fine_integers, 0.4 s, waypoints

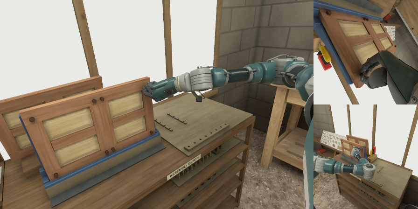R 607 -260 316, 94 -32 8, 31 81 -49, 4, tips 15 36 124, 25 55 125, 6 54 125, -10 43 56, -22 41 51. Base. Camera 174 297 567, 53 -73 -43, -83 -55 -8
60693,-25958,31579,-1474,15200,-6758,362,1479,3597,12436,2463,5468,12544,595,5450,12542,-1018,4261,5596,-2184,4129,5064,0,0,0

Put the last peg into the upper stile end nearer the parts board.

61051,-26125,31532,-1472,15208,-6762,0,1788,5874,11530,2076,4068,11925,546,4527,12092,-1054,4209,5574,-2143,4130,5054,5,-2,-1
